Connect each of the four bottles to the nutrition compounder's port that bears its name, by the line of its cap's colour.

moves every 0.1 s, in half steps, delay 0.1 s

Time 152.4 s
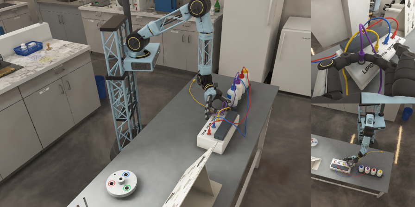C532 R587724581525533409404501474007t500480657i530593676m500510661r470594677e562587660

R500508500t500513492i500501500m500479487r500501499
Rt500515491m500476484
Rt500517489m500473481
Rt500519487m500470477
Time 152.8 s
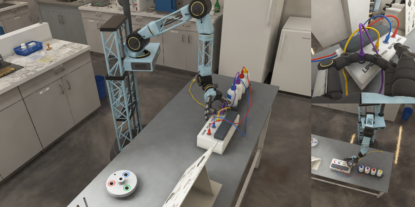C532 R587725581525533409404501474007t500481657i530595676m500511661r470595676e562588660

Rt500522485m500465472
R500506500t500523484m500464471
R500510500
R501512498m500464470
R501514498
R498516499
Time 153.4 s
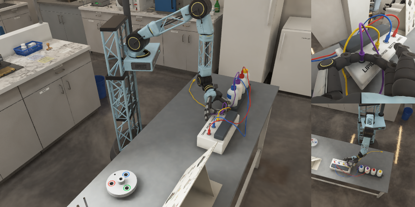C532 R587726581525533409404501474006t500481657i530595676m500511661r470595676e563589659

R498514499
R499514497
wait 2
R499510497
R499506497
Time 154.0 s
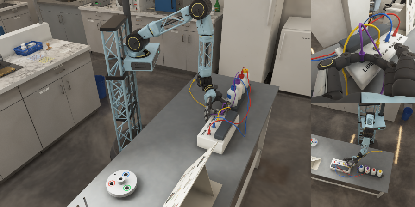C532 R587727581525533409404501474006t500481657i530595676m500511661r470595676e563589659

R499502497
R499498497
hold
R499496497
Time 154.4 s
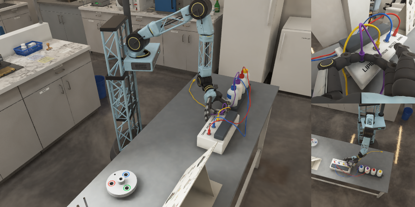C532 R587727581525534409404501474006t500481657i530595676m500510661r470595676e562589659

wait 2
R499498497t500512493m500479486
R499500497t500500499m500499500
Rt500499500m500500501
Rm500501500
R501502498t500499500m500501500
hold
Rt500495500i500502499m500505500r500502499
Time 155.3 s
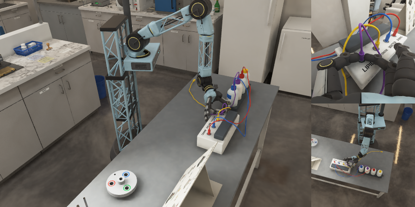C532 R587727581525533409404501474010t500479657i530595676m500512662r470595676e563589659

Rt500492500i500515492m500512498r500514492
Rt500492500i500520489r500520489
Rt500497500i500520488m500506499r500518490
Rt500502500i500515489m500501500r500513491
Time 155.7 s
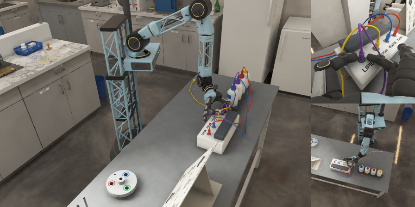C532 R587727581525533409404501474028t500472657i530611668m500522660r470611668e563589659

Ri500510492r500510492
R498498504t500500501m500502501r500508493
R495496518i500505496m500503500
R491494536
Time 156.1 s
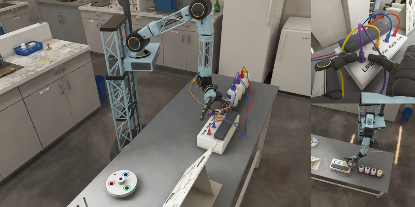C532 R587727581525533409404501474027t500473658i530623659m500524660r470623658e563589660

R484490559
R477490576i500502498
R475488588
R474486596503502499500
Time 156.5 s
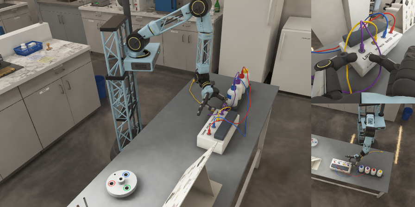C532 R583725596525533409404501473030t500472658i530623659m500525660r470624657e563585668

R475476599509504500500i500503497
R475466597516506499500
R479456595523510498500
R483452592528510498500
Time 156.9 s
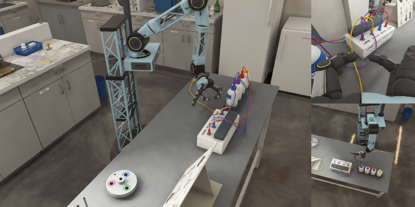C532 R578719617523541412403504476030t500472658i530623659m500526660r470624657e557572677

R486448589530510499500e412402496
R485446587530512497500e400410467
R484446580532512498500e398414484
R485446582532510498500e400416517
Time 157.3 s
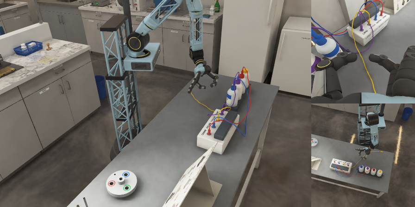C532 R574708636517559421401510486030t500472658i530622659m500526660r470624657e537552676

R486444589532510498500e399420532
R484444588534512499500
R485444587534512499500
R487448588535512497500
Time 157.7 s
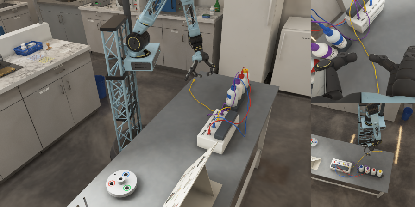C532 R570696656512575435401513497030t500472658i530622659m500526660r470624657e516536684

R487462588537512498500
R488476586538512499500
R491494585538512497500
R494510582538512497500
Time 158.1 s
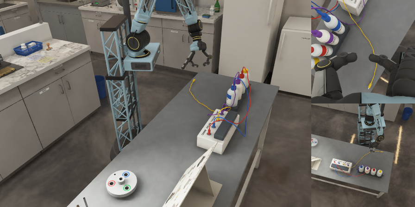C532 R567689675509589456401514509030t500472658i530622659m500526660r470624657e500529689

R495528576538512499500
R497542572538512499500
R496554570539512497500
R497562568538512497500
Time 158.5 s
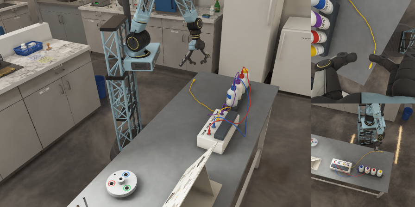C532 R565696693507598480403512522030t500472658i530622659m500526660r470624657e504531685

R497566568538512497500
R500568567539512497500
R498568566539514497500
R496568565538514497500
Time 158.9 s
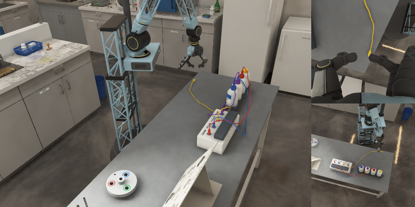C532 R564711708508600505406506534030t500472658i530622659m500526660r470624657e517539676

R498570566538512497500
R499572564536510496500
R500572549529508497500
R498570535519506498500
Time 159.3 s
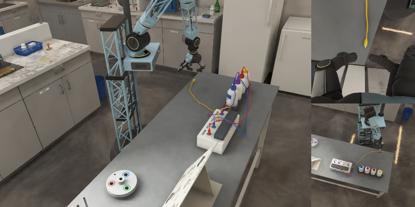C532 R563726722511595529409498542030t500472658i530622659m500526660r470624657e536552672

R501560516510504498500
R502546505
R500524500
hold
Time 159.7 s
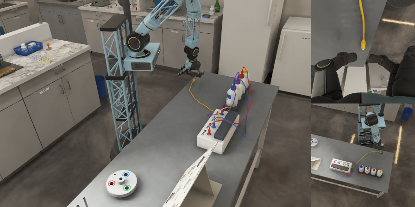C532 R563738726513593535410496544030t500472658i530622659m500526660r470624657e547561676

hold
hold
hold
R502500501
